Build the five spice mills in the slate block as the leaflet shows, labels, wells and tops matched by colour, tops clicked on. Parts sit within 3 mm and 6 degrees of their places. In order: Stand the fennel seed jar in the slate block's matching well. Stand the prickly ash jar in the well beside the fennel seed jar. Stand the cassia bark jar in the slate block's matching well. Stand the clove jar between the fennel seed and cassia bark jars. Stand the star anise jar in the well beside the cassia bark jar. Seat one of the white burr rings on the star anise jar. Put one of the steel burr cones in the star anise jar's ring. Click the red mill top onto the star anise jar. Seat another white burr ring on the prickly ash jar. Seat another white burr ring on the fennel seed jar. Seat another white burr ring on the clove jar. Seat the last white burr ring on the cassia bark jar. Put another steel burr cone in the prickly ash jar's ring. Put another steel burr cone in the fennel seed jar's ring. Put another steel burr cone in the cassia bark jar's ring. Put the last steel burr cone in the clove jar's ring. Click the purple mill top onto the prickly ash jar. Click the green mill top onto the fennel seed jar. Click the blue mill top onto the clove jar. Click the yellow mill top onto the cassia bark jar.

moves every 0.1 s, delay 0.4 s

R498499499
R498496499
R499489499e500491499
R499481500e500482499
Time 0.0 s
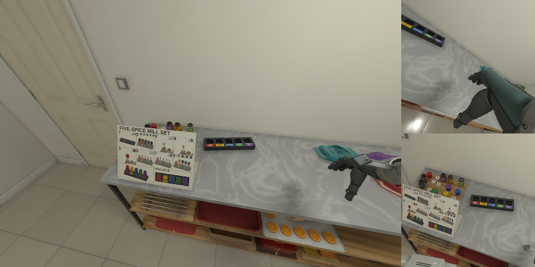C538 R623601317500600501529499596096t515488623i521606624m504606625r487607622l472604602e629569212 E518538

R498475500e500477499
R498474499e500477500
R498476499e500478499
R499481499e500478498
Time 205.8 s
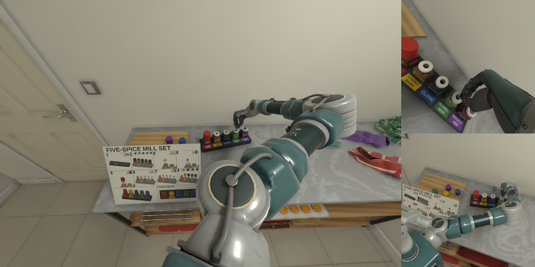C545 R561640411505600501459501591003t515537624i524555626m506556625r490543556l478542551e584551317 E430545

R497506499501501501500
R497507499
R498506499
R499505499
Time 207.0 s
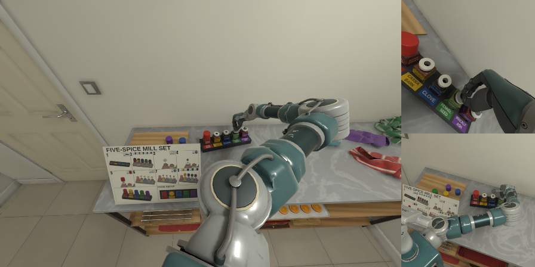C544 R561646411504600502459500591003t515537624i524555626m506556625r490543556l478542551e584555318 E430545

Rt500499500i500499500m500499500
Ri500501500m500501500
R498497498t500499500i499502500m500502500
R497488498t500498500i499503500m500503500
R494479497500499500500t500498500i500503500m500503500
R486479495500496500500t501494500i500508499m500507500r500500503l500499503
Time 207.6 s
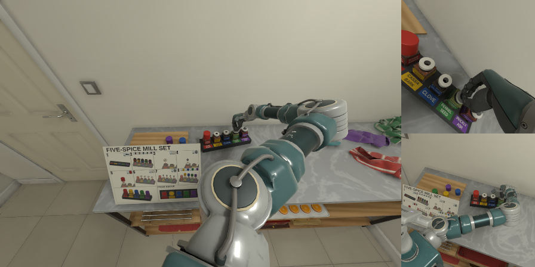C544 R561646411504600502460500591005t514535624i524555626m506555625r490543556l478542551e584556319 E430545

R477485493500492500500t501496500r500499504
R464492490500488499500i500504500r500497504l501498506
R454496487499484499500r500498505
R447498486499482500500r500500504l500500503
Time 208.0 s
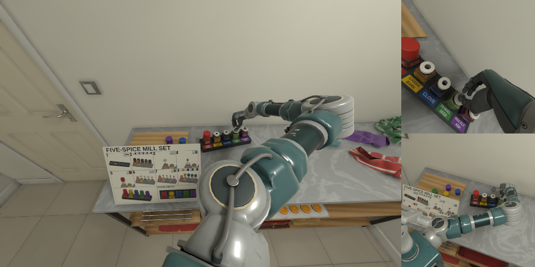C544 R558640410503600502457500590013t514532624i524560626m506560625r490543557l478541552e584551317 E430545

R447498486499482500500r500501503l500500502
R447498485499483500500r500500502l500500502
R447499485500483500500r500500502
R447500486500483500500
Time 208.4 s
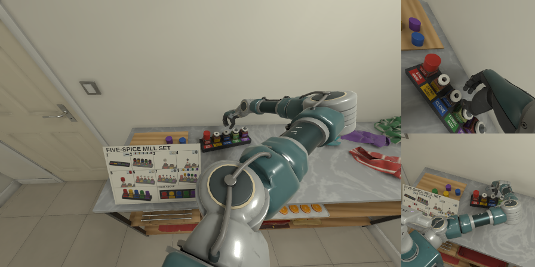C544 R538638404504600502436501577020t515529624i524564626m506564625r490541563l478540558e583550319 E430545

R447501486499484500500r500500501
R447502485499484500500
R448502485500484500500
R448503485500485500500
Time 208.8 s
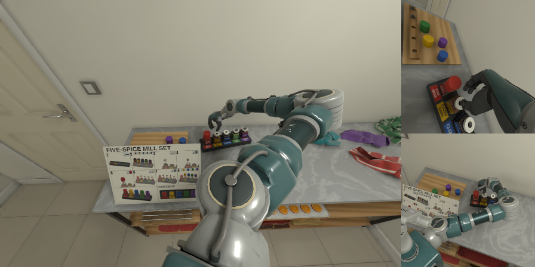C544 R519637399504600503421502561020t515529624i524564626m506564625r490541565l478539559e579551324 E430545

R448505485499485500500
R448506485499485500500
R448506485500485500500
R449507485500486500500
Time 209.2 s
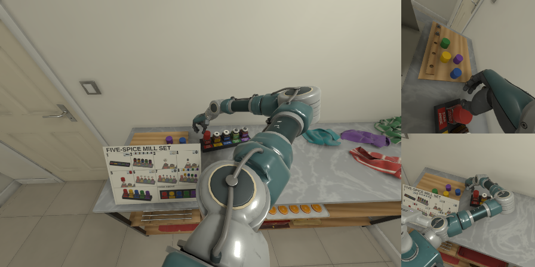C544 R494639392504600503408502538020t515529624i524564626m506564625r490540566l478539559e570553332 E430545

R449507485500486500500
R449508485499486500500
R450509484499486500500
R450509485500487500500
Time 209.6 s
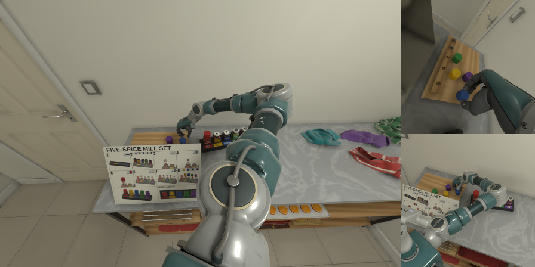C545 R475642387504600503402503520020t515529624i524564626m506564625r490540566l478539559e557556341 E430545

R450509485500487500500
R450509484500487500500
R450508484500487501500
R451508485500487501500
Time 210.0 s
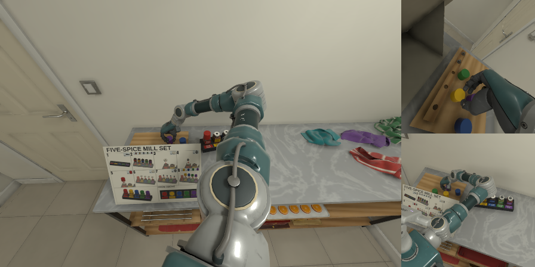C545 R453646381504600503400504499020t515529624i524564626m506564625r490540566l478539559e539558349 E430545

R453509485500488500500e447511501
R460508487500488500500
R469505490500490501500
R480508492500494500500
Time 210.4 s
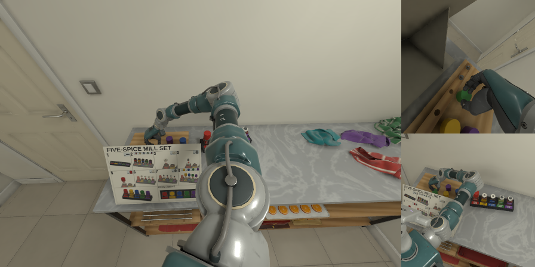C545 R431650375503600503402504479020t515529624i524564626m506564625r490540566l478539559e518561352 E430545

R486509494
R493506496
R498502498
hold
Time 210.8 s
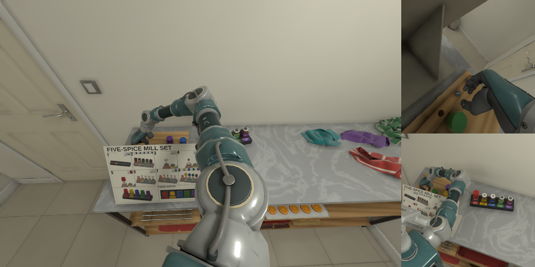C545 R417654370503600503406504466020t515529624i524564626m506564625r490540566l478539559e503565350 E430545

hold
hold
hold
R502498498
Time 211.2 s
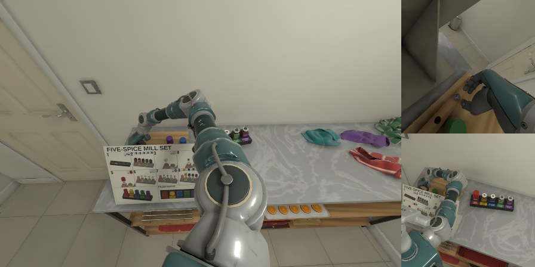C545 R415656370503600503406504466020t515529624i524564626m506564625r490540566l478539559e500567349 E430545

R503498498
hold
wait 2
R500509498500500501500
R500519498
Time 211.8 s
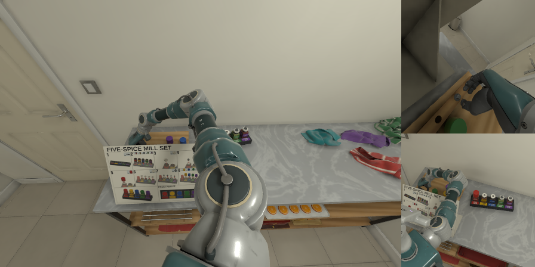C545 R416655370503600503406504466020t515529624i524564626m506564625r490540566l478539559e501567349 E430545

R501522498500500501500
R500518498
R501511498
hold
